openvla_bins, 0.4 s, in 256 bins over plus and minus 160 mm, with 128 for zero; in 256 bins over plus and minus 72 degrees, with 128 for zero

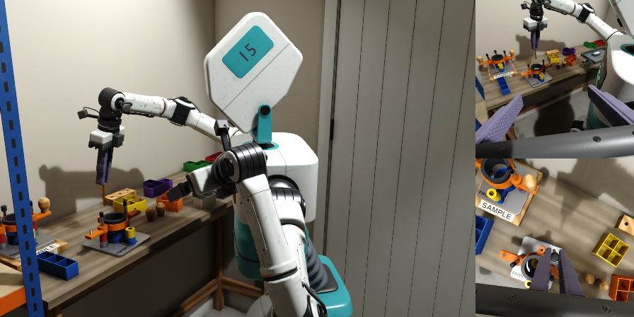R -421 65 1509, -20 92 34, 27 -28 92, 14. L -86 62 1090, -38 22 90, 85 -30 43, 128. Base. Camera 1515, 0 -96 -28

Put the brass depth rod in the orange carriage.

128 134 121 128 129 128 0 128 128 128 128 128 128 255 128 128 128
